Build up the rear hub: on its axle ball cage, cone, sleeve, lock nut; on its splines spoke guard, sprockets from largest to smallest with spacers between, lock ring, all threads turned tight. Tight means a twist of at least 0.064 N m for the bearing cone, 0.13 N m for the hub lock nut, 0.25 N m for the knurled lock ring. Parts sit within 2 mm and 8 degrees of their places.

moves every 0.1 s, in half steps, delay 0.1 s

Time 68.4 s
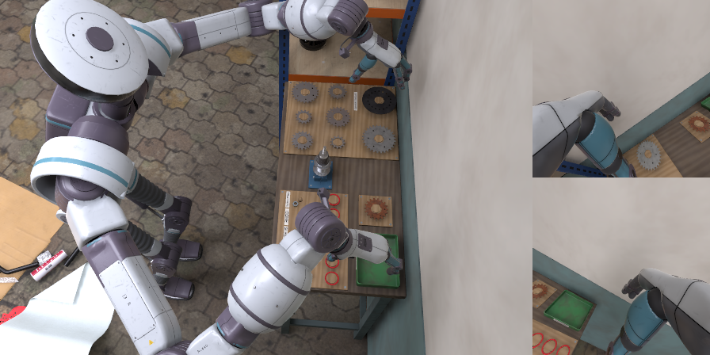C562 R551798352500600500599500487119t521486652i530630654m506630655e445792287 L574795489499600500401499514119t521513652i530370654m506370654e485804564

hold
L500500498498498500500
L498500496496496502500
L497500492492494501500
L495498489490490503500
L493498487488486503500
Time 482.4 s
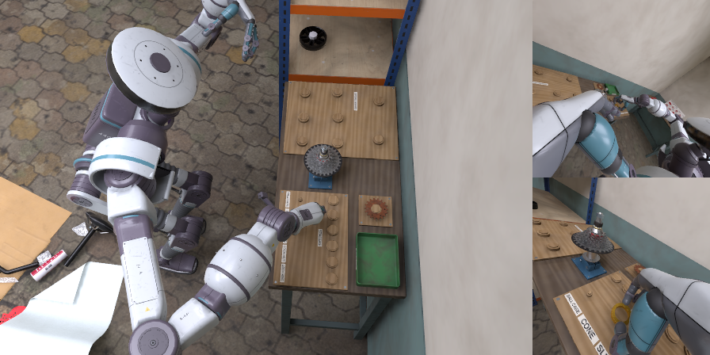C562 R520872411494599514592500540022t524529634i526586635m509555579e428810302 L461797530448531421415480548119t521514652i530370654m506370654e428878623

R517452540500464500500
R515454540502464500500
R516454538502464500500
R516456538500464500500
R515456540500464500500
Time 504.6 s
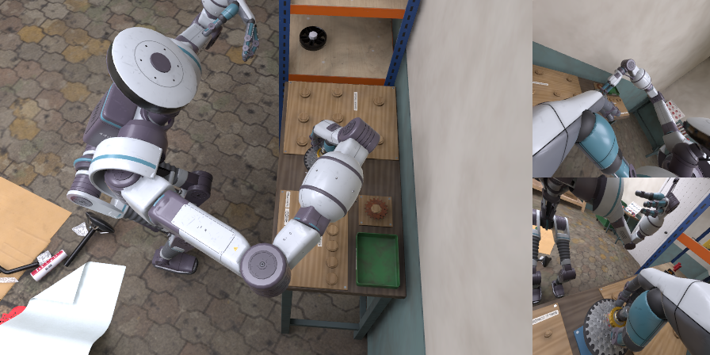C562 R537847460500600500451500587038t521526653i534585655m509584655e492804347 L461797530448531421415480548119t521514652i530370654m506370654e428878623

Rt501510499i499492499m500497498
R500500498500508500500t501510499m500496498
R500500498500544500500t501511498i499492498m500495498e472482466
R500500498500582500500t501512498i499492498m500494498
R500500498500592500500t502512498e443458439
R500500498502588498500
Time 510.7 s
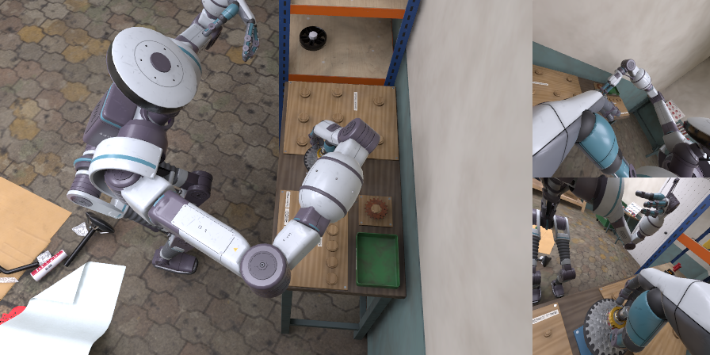C562 R537847460500600500451500587050t521523653i534593655m509593654e492804347 L461797530448532421415480548119t521514652i530370654m506370654e428878623

hold
Rt500503500i500496500m500497500
Rt500505500i500495500m500495500
Ri500494500
Rt500504500i500494500m500495500
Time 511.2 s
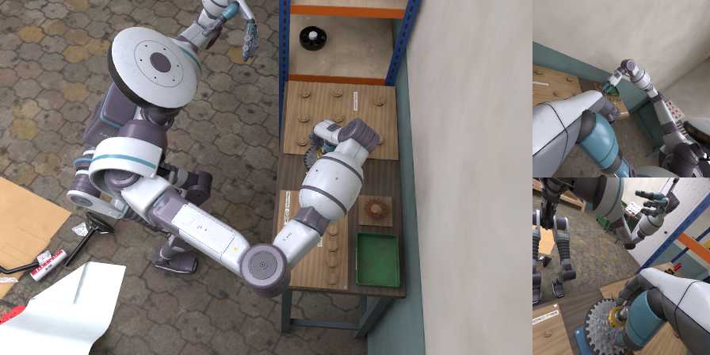C562 R537847460500600500451500587043t521526653i534589655m509590654e492804347 L461797530448531421415480548119t521514652i530370654m506370654e428878623

Rt500499500i500494500m500495500
R500500500i500498500m500495500
Ri500500499m500495500
Rm500499500
Rt500505499i499496499m500499499
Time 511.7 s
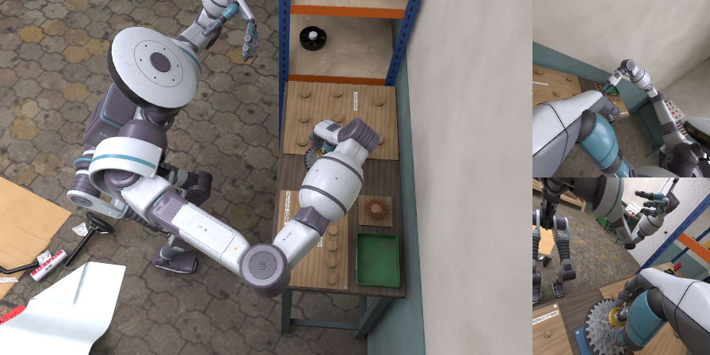C562 R537847460500600500451500587039t521525653i534586655m509584655e492804347 L461797530448531421415480548119t521514652i530370654m506370654e428878623

Rt501509499i499494500m500497499
R500500500500524500500t501506499i499495500m500498499e484488480
R502500500500566500500t501506499i500495499m500497499e459468453
R500500498500590500500t501507499m500497499
R498498498502590498500t501509499i499495499e444450447
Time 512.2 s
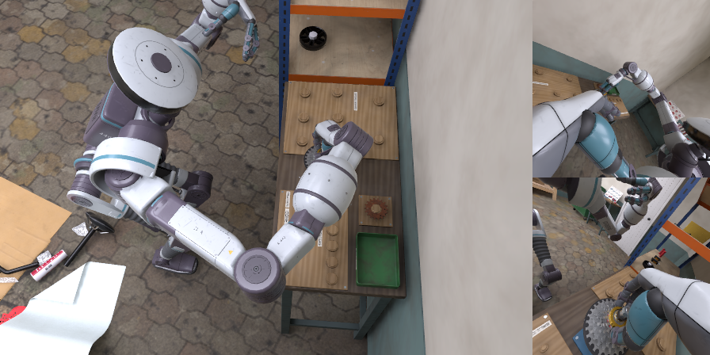C562 R538847460499600499480501598037t521527653i534584655m509584654e488801343 L461797530448531421415480548119t521514652i530370654m506370654e428878623

R498498498502584498500t502510499i499494499m500495499
R500498500502578498500t504511498m500495498
R498500502502572498500i499493498e467440486
R498498502502570498500
R498500502500570498500t504512498e486454502
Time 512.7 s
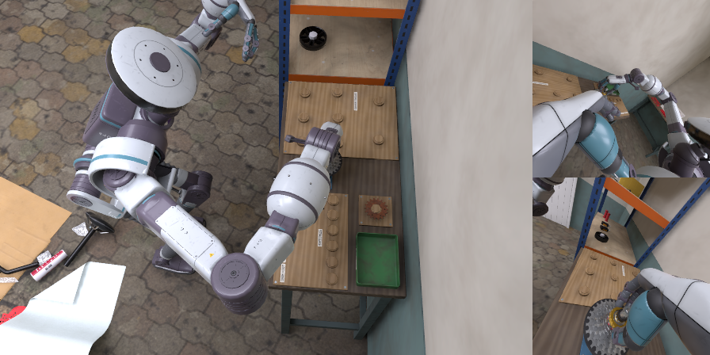C562 R538847459499600500550501587036t519527653i534583654m509584654e477787334 L461797530448531421415480548119t521514652i530370654m506370654e428878622

R498498502500570498500e505494509
R498500502500570498500e521532509
R500500502500576500500e540556521
R500500502500586500500t506512499i499495499
R500500504498594500500
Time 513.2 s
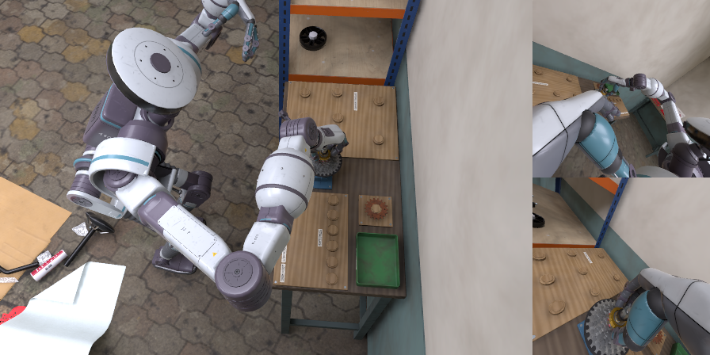C562 R538847459499600501593501537036t519527653i534583654m509584654e479789336 L461797529448532421415480548119t521514652i530370654m506370654e428878623

R500500504496602500500
R500500504496606500500e565462602
R500502504496608500500e560452610
R499502506496608500500e546424620
R501500506496608502500e532410623
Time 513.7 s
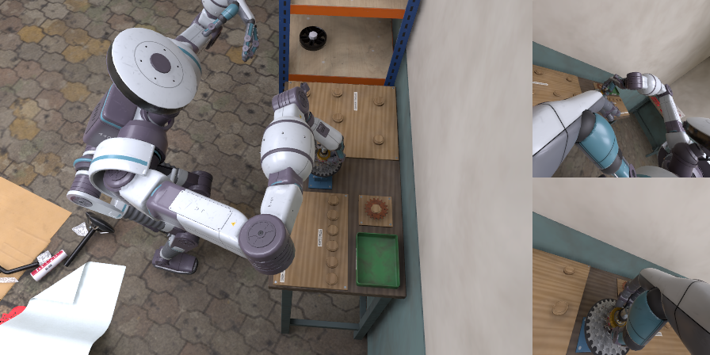C562 R537847459500600502585502447037t519527653i533583654m509585654e493782356 L461797530448532421415480548119t521514652i530370654m506370654e428878623

R502500504496608502500e518408621
R502502504496608502500e509416614
R502500504496588502500t507511498i500493499m499493498e499428595
R504500504498548502500
hold
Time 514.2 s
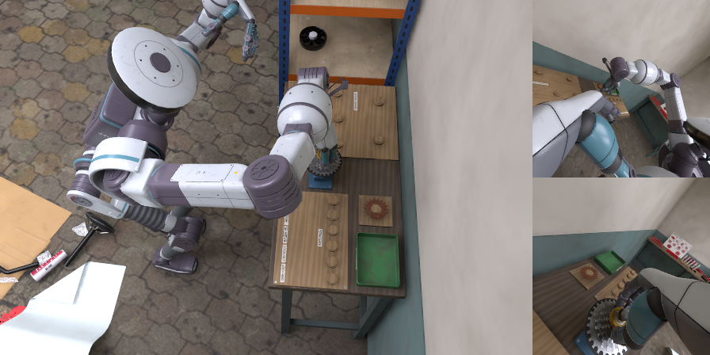C562 R537847459500600500514500401037t520528653i534584655m509586655e497760383 L461797530448532421415480549119t521514652i530370654m506370654e428878623

hold
hold
Rt501506499i499497499m500496499
R502500502500498500500t500501500i500499500m500499500
Rt500499500i500501500m500501500
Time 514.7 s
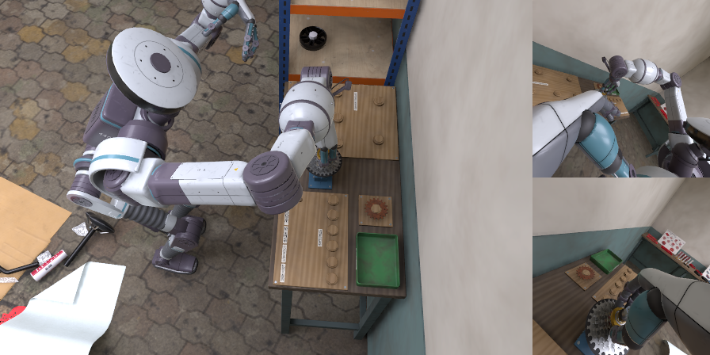C562 R537847459500600500512500401036t523528653i534584655m508586655e497759386 L461797530448531421415480548119t521514652i530370654m506370654e428878623

R502502502500496500500t500499500i500501500
R500502502500488500500t500499500i500501500m500502500e496494498
R500500500500476500500t500499500i500501500m500502500
R502500500502446500500t500495500i500505500m500505500
R500502500502414500500i500509500m500506500e475496439
